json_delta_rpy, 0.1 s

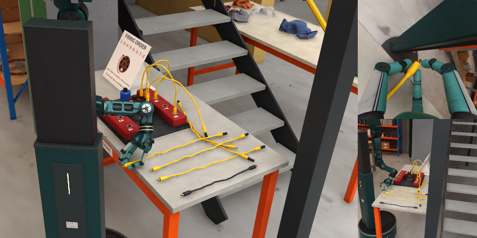R -3 -196 869, -38 54 -75, 49 81 34, 19, tips 0 -22 151, 16 9 152, -11 6 149. Base. Camera -1489 -390 1952, 87 -1 -50, 2 -100 6

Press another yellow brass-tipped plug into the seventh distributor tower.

{"arm": {"grip": 0.17}}
